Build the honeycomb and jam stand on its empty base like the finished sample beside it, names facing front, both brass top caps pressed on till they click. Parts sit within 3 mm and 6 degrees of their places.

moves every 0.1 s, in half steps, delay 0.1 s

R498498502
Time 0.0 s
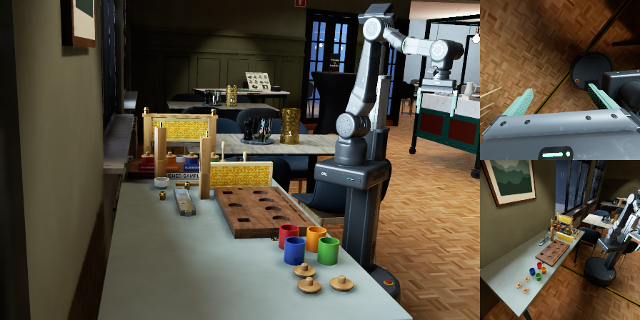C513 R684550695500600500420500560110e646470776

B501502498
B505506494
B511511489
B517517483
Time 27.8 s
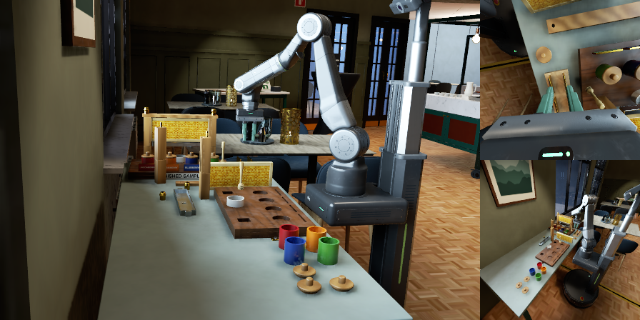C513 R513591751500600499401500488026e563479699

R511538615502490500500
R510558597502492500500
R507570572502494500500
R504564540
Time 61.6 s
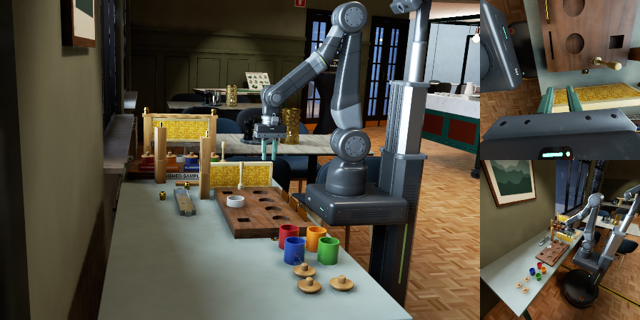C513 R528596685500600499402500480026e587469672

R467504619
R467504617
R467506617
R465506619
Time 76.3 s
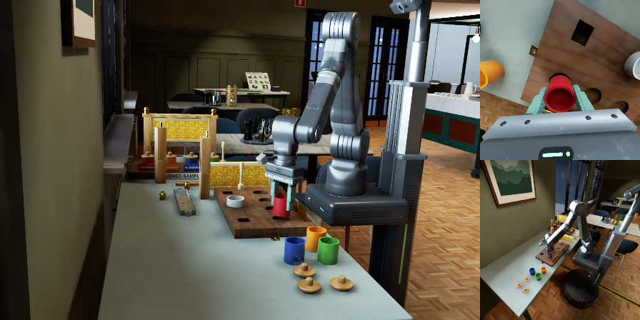C513 R536613588500600500434500575051e577481627

hold
hold
R502500502
R502506502
R502508500
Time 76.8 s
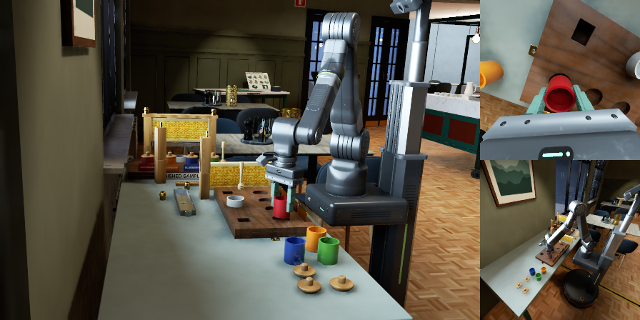C513 R536614588500600500434500575051e576481627

R500508500
R500508502
R500510504
R502510502
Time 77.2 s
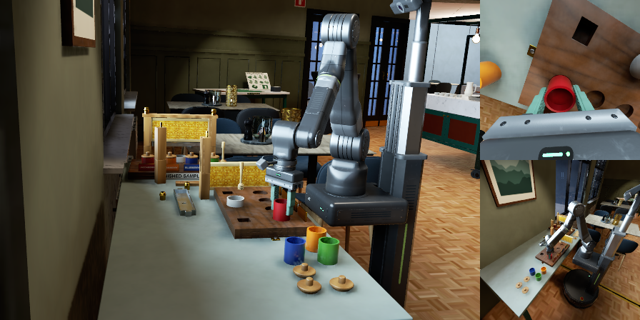C513 R536616588500600500434500575051e575482625

R502508502
R500506502
R500504502
hold
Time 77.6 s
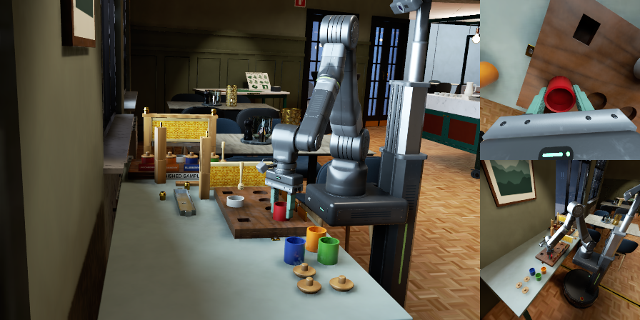C513 R536618588500600500434500575051e575483624

hold
R500502502500500500514
hold
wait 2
R502488502
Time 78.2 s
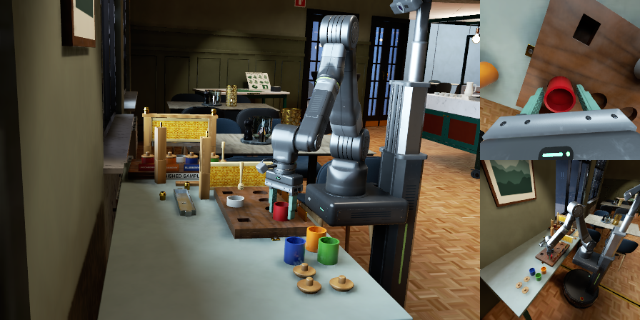C513 R536619588500600500434500575065e575483623

R502464502
R504440498500498500500
R509424486500492500500
R520422465500482500507
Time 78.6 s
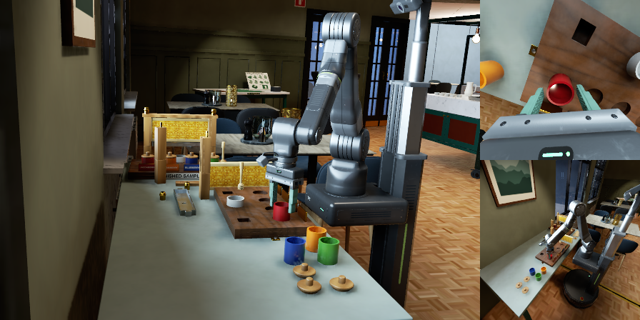C513 R537609587500600500433500574065e580479631

R537438430500472500500
R550460402500464500500
R557482390500458500500
R555502392500458500500
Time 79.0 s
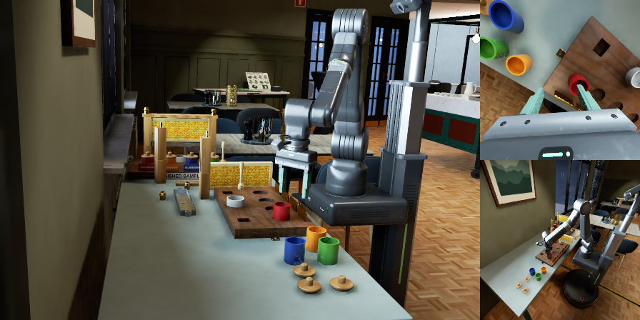C513 R546597570500600500417500556072e586479627

R550524400500464498500
R541540424498472498500
R522546459498482500500
R507540486498492500500
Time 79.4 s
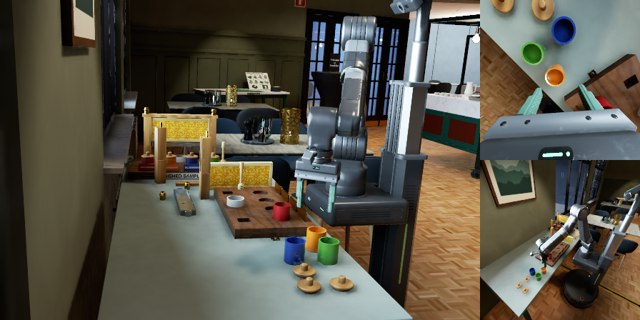C513 R556604551500600501406500534072e588486613

R500522500
hold
hold
hold
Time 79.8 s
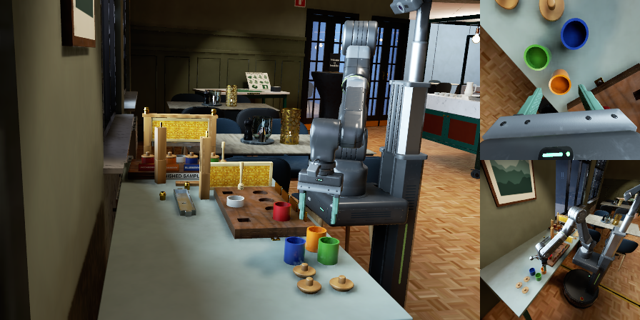C513 R556608550500600500405500532072e588487612

R500516502
R502534502
R500548500
R500554500
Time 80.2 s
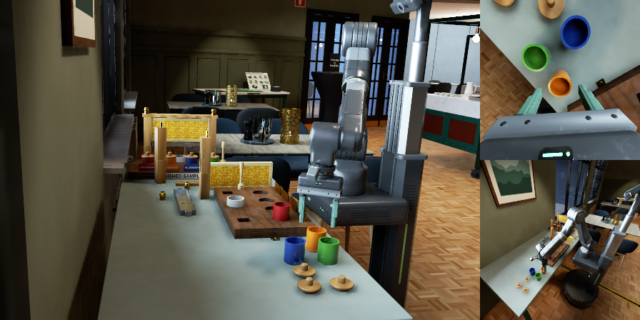C513 R556613550500600500405500532072e587490608

R500548502
R500534504500500500469
R500516504
R502504502
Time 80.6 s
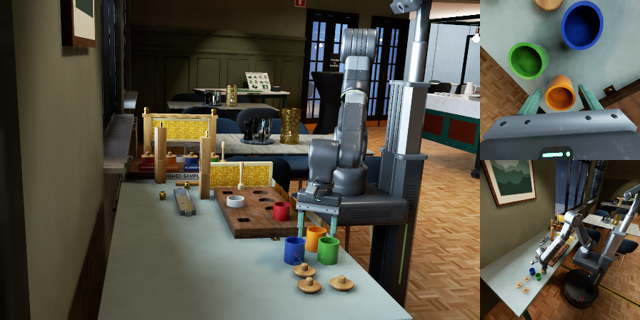C513 R556622550500600500405500532072e586494603

hold
hold
hold
R500494502
